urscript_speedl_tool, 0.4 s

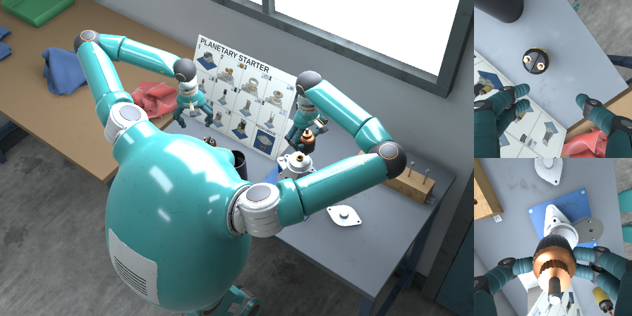R 115 1258 1073, 0 100 1, -81 0 -58, 43, tips 0 -30 130, 12 30 131, -12 30 131. L -242 1331 1240, 0 100 1, -99 0 -11, 62, tips 0 40 146, 12 -39 147, -12 -39 147. Base. Camera 1465, -6 78 63, 100 8 0

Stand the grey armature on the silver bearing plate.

speedl(in_tool([-0.018, 0.035, 0.012, 0.00, 0.00, 0.00]), a=5) # right
rq_move(198) # right
set_thumb([0.000, 0.000, 0.000]) # right
set_index([0.000, 0.000, 0.000]) # right
set_middle([0.000, 0.000, 0.000]) # right
speedl(in_tool([0.000, 0.000, 0.000, 0.00, 0.00, 0.00]), a=5) # left
rq_move(129) # left
set_thumb([0.000, 0.000, 0.000]) # left
set_index([0.000, 0.000, 0.000]) # left
set_middle([0.000, 0.000, 0.000]) # left
set_base([0.000, 0.000, 0.000])
